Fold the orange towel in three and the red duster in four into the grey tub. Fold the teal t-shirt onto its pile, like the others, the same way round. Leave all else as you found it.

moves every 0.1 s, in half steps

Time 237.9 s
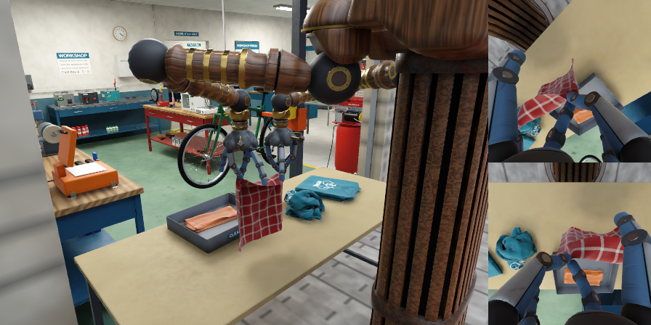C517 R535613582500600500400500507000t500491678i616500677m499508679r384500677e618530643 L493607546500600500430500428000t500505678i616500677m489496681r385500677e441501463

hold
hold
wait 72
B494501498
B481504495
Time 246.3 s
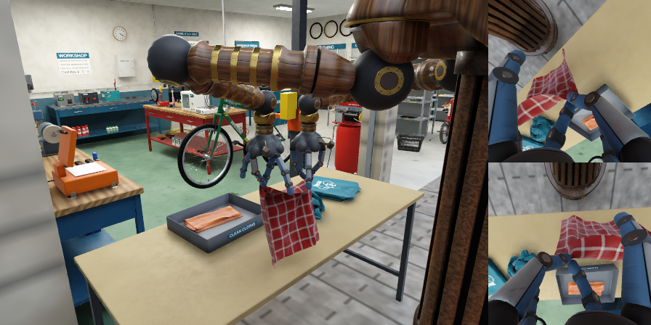C517 R557612557500600501401500512000t500491678i616500677m499509679r384500677e643530614 L514607524500600501427500431000t500505678i616500677m490496681r385500677e457502445

hold
hold
hold
hold
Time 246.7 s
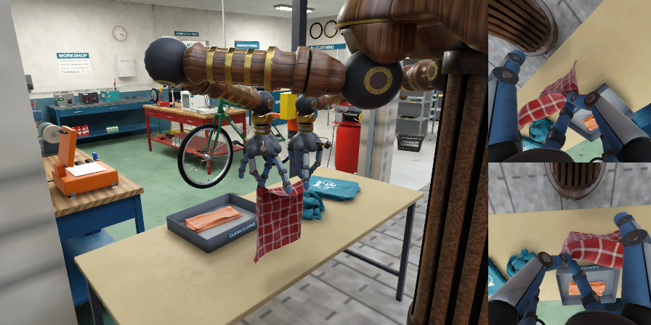C517 R556613559500600500401500512000t500491678i616500677m499509679r384500677e643530615 L513607526500600500427500432000t500505678i616500677m490496681r385500677e456501445

hold
hold
hold
hold
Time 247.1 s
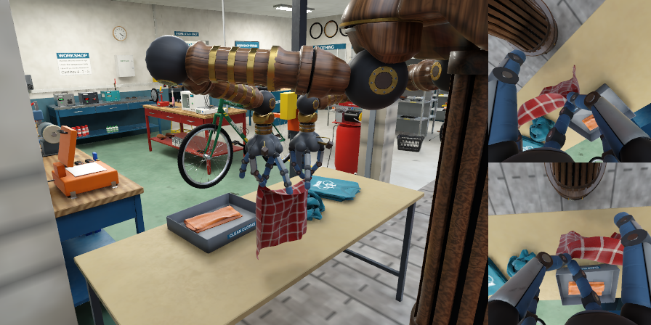C517 R557613558500600500401500512000t500491678i616500677m499509679r384500677e643530614 L513607525500600500427500431000t500505678i616500677m490496681r385500677e457501445

hold
hold
hold
hold
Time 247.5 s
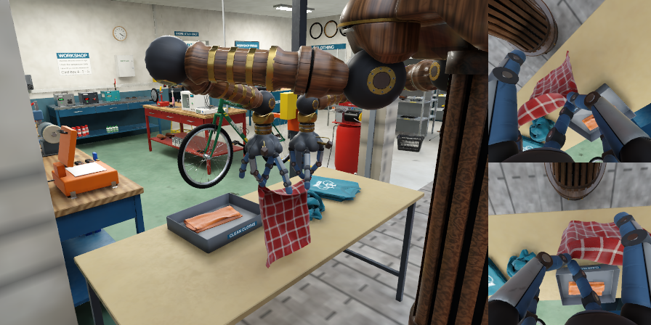C517 R557613558500600500401500512000t500491678i616500677m499509679r384500677e643530615 L513607525500600500427500432000t500505678i616500677m490496681r385500677e457501445

R509500491 L508500489
R514504487 L514504482
R519508480 L518506473500498500500
R525510474500502500500 L524506466
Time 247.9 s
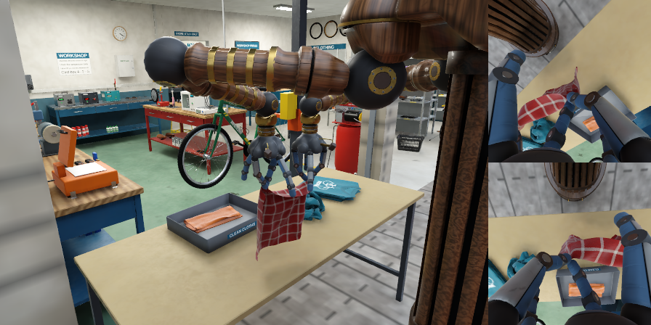C517 R560614555500600500401500512000t500491678i616500677m499509679r384500677e644531614 L516608521500600500428500431000t500505678i616500677m490496681r385500677e456502443

R529510472 L525508465500498500500
R527510473 L525508465e500506496
R527510473 L525506465500498500500e500502496
R527510473 L525506465e500506496
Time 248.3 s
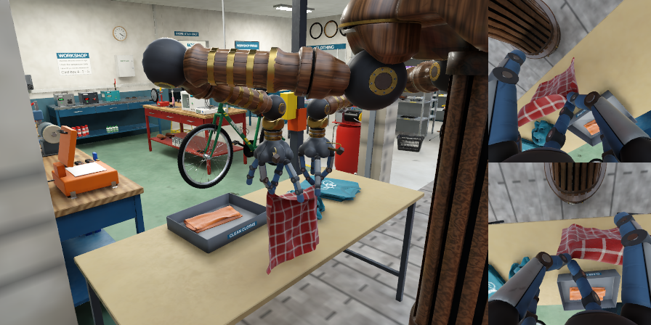C517 R565616549500600500401500513000t500491678i616500677m499509679r384500677e646534614 L521610513500600500429500430000t500505678i616500677m489496681r385500677e456503441

R527510473500502500500 L525508465e500508496
R527510473e504510498 L525508465499498498500
R527508473e501506497 L525508465
R525508474e501508497 L524508466500498500500
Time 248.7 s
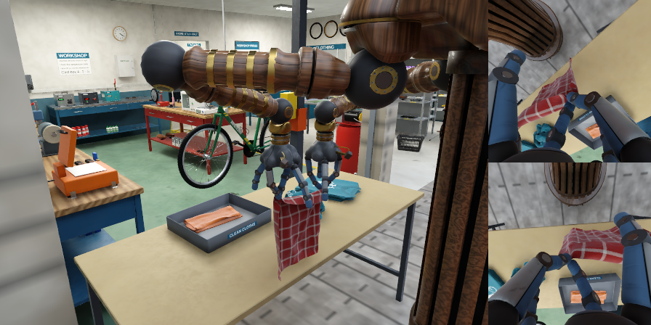C517 R571619544500600500401500514000t500491678i616500677m499509679r384500677e646536614 L527612506501600500430501429000t500505678i616500677m489496681r385500677e456504439

R523510475499502498500e502512499 L524508466498498501500
R523508478 L522506472
R518506482 L516504479
R513504489 L510502484
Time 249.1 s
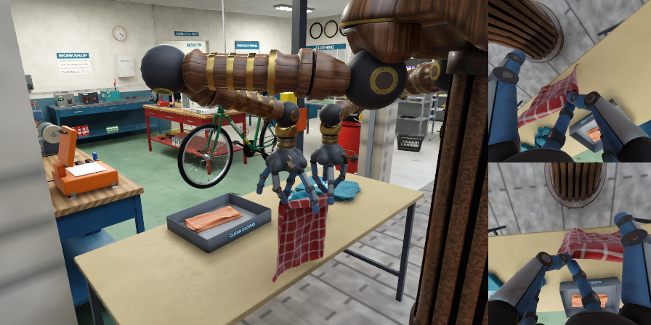C517 R575621540500600500401500515000t500491678i616500677m498509679r384500677e647538613 L530613501500600500430500428000t500505678i616500677m489496681r385500677e455506439

R508502494 L506500490
hold
hold
hold
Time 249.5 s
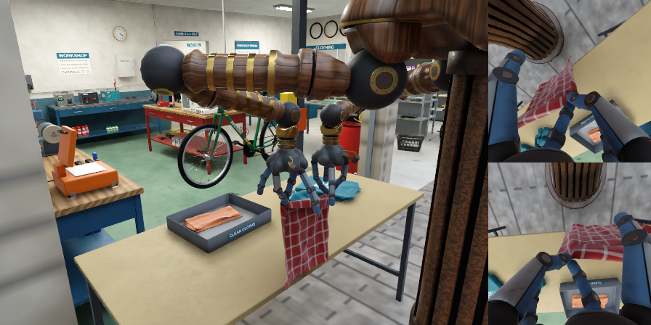C517 R575621539501600500401501515000t500491678i616500677m498509679r384500677e647539613 L530613500500600499430500428000t500505678i616500677m489496681r385500677e455506439

hold
hold
hold
R501498497 L503500496
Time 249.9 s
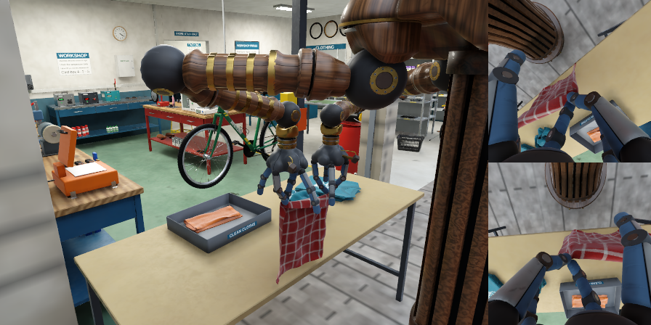C517 R575621539501600500401501515000t500491678i616500677m498509679r384500677e647539613 L530613500500600499430500428000t500505678i616500677m489496681r385500677e455506439

hold
hold
hold
hold
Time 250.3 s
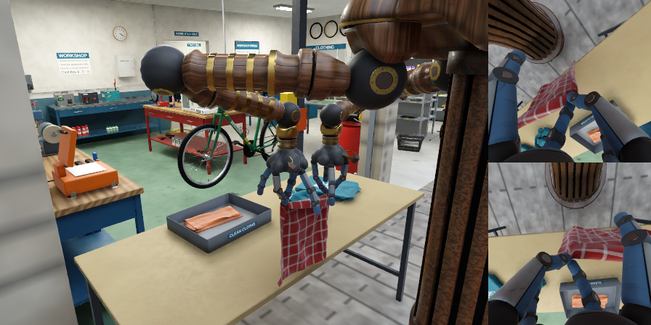C517 R575621539501600500401501515000t500491678i616500677m498509679r384500677e646539613 L530613500500600499430500428000t500505678i616500677m489496681r385500677e455507438

hold
R505512496501500502500 L505512496
R505528493 L505528493
R507542492 L507542492503498501500
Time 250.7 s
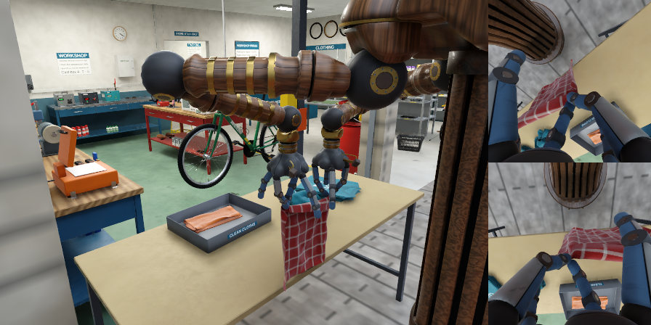C517 R576625538500600500401500515000t500491678i616500677m498509679r384500677e647541613 L531618499500600500431500428000t500505678i616500677m489496681r385500677e455509439

R507548492 L507548492
R507550492 L508550494500500500500
R505548493e502522495 L506548495
R506544495e502518495 L505542496
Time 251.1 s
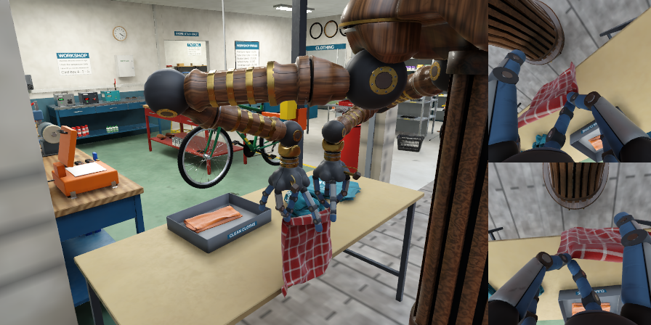C517 R577636537500600500401500515000t500491678i616500677m498509679r384500677e647547611 L532629498500600500431500428000t500505678i616500677m489496681r385500677e455519440

R505538496e502518495 L505538496
R503532496 L505534496
R503528496 L504528498
R504522498499502503500 L504522498
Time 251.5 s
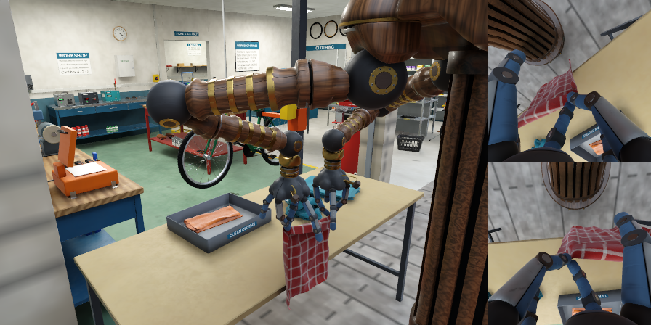C517 R577644537500600500401500515000t500491678i616500677m498509679r384500677e647551610 L532636498500600500431500428000t500505678i616500677m489496681r385500677e456525440

R504516498 L504516498
R502510499 L502508499
R499504503 L499502503
R491500509 L492500511e498490505
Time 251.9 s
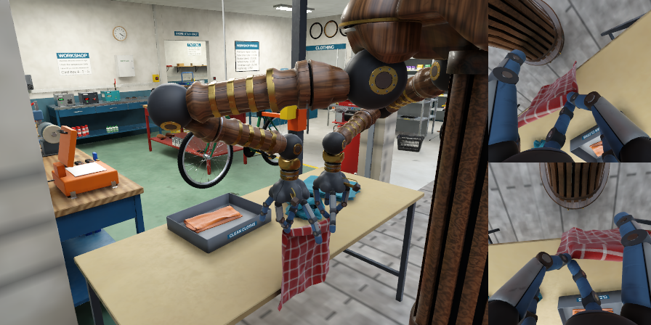C517 R577646537499600500401499516000t500491678i616500677m498509679r384500677e649553609 L532638498500600500431500428000t500505678i616500677m489496681r385500677e456527440

R485498519 L485500519e499488507
R477498527 L477498525e499490503
R473498531 L473498531e497486504
R472498534 L470498535e501486511
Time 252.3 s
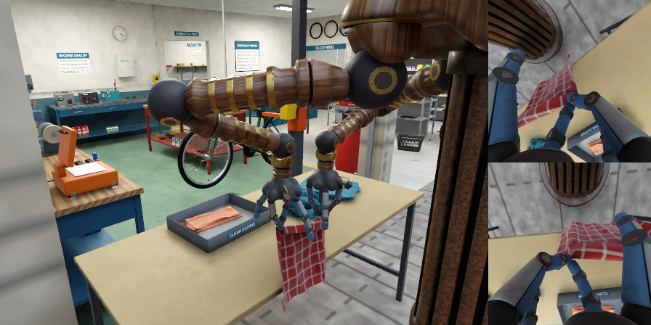C517 R571646544499600500401499516000t500491678i616500677m498509679r384500677e648551610 L526638505500600500431500428000t500505678i616500677m489496681r385500677e456524442

R472498534 L471498532e500488509
R477502529 L476500528503498501500e502492508
R478504524 L478504524e500496504
R479508521 L482510522
